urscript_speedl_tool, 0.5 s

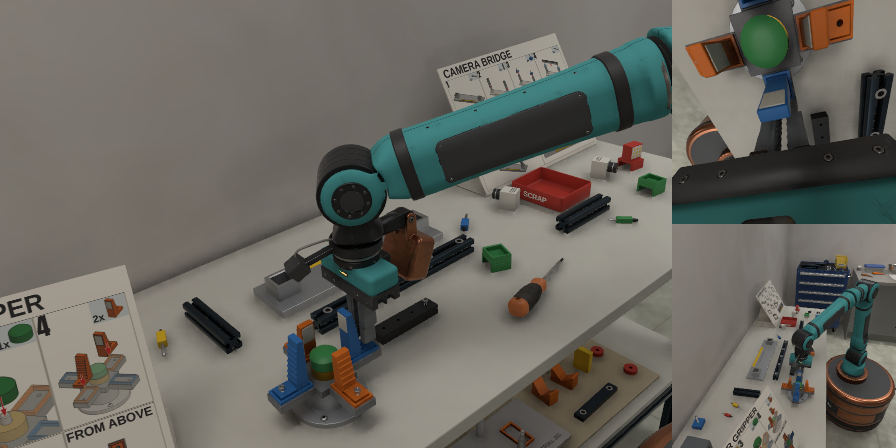R -10 537 689, 0 100 0, -60 0 80, 8. Camera 620, -4 47 88, 100 9 0

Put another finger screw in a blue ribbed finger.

speedl(in_tool([0.000, 0.000, 0.016, 0.00, 0.00, 0.00]), a=5)
rq_move(255)
